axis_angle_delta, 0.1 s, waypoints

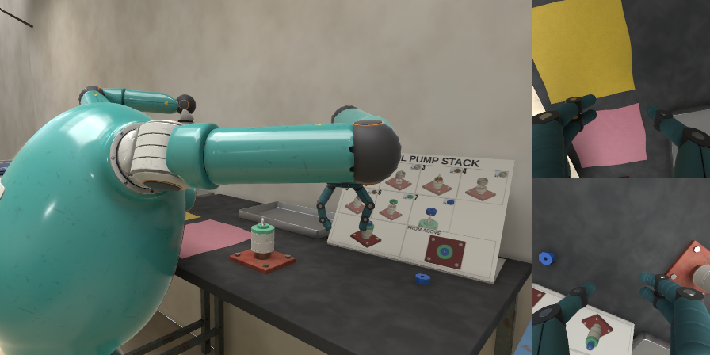R 475 -225 119, 0 1 -100, -77 64 0, 62, tips 0 -45 146, 12 33 147, -12 33 147. L 324 420 168, 0 0 -100, 100 0 0, 68, tips 0 43 145, 12 -42 146, -12 -42 146. Base. Camera -121 -859 356, 51 84 -15, 86 -52 1

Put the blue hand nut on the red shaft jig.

right position: 6.0 -7.0 -3.2; rotation: -0.02 -0.02 1.00 26.1; gripper: 4.1; thumb: 0.0 1.4 0.0; index: 0.0 -0.7 0.0; middle: 0.0 -0.7 0.0
left position: 0.0 0.0 0.0; rotation: 0.84 0.09 -0.53 0.3; gripper: 6.9; thumb: 0.0 0.0 0.0; index: 0.0 0.0 0.0; middle: 0.0 0.0 0.0
base: 0.0 0.0 0.0
